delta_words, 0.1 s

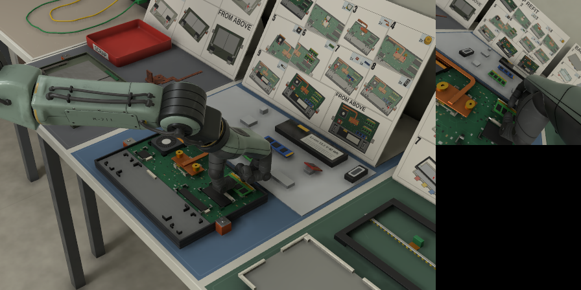R 19 775 950, 0 100 0, 81 0 59, 5, tips 22 39 127, 24 73 130, 8 52 89, -13 49 79. Base. Camera 790, -2 58 81, 100 3 0

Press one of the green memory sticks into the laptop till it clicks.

R left 1 down 11 tipaway 0 close 1t500501500i500498500m500500499r500500499 B500500500
